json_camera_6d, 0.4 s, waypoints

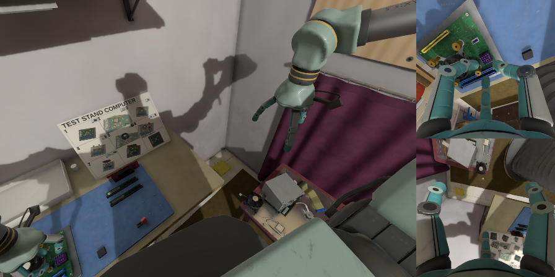R 220 -34 497, 0 70 71, -90 31 -31, 142, tips 0 -82 147, 71 41 147, -71 41 147. L -469 344 482, 0 70 71, 76 -46 46, 33, tips 0 24 146, 21 -12 147, -21 -12 146. Base. Camera 1475, 0 -70 -71
{"right": {"position": [0.220, -0.034, 0.497], "rotation": [0.432, 0.641, -0.634, -0.902, 0.305, -0.305], "gripper": 0.142, "thumb": [0.000, -0.082, 0.147], "index": [0.071, 0.041, 0.147], "middle": [-0.071, 0.041, 0.147]}, "left": {"position": [-0.469, 0.344, 0.482], "rotation": [-0.648, -0.543, 0.535, 0.762, -0.460, 0.455], "gripper": 0.033, "thumb": [0.000, 0.024, 0.146], "index": [0.021, -0.012, 0.147], "middle": [-0.021, -0.012, 0.146]}, "base": [0.000, 0.000, 0.000]}

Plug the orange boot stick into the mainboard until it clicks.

{"right": {"position": [0.220, -0.034, 0.497], "rotation": [0.432, 0.641, -0.634, -0.902, 0.306, -0.305], "gripper": 0.142, "thumb": [0.000, -0.082, 0.147], "index": [0.071, 0.041, 0.147], "middle": [-0.071, 0.041, 0.147]}, "left": {"position": [-0.425, 0.323, 0.492], "rotation": [-0.676, -0.524, 0.519, 0.737, -0.480, 0.475], "gripper": 0.022, "thumb": [0.000, 0.019, 0.145], "index": [0.015, -0.009, 0.145], "middle": [-0.015, -0.009, 0.145]}, "base": [0.000, 0.000, 0.000]}
